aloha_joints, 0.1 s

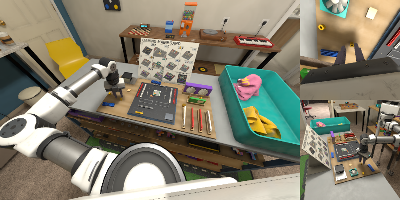R joints -70 93 87 106 87 92 135, 708 147 875, 0 0 -100, 17 -99 0, 26. Torso joints 584. Base. Camera 246 -9 1370, 63 -7 -77, -11 -99 0
[-1.227, 1.622, 1.523, 1.843, 1.512, 1.604, 2.356, 0.24, 0.584, 0.000, 0.000, 0.000]

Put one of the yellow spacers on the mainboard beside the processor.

[-1.228, 1.598, 1.548, 1.861, 1.533, 1.581, 2.341, 0.24, 0.584, 0.000, 0.000, 0.000]
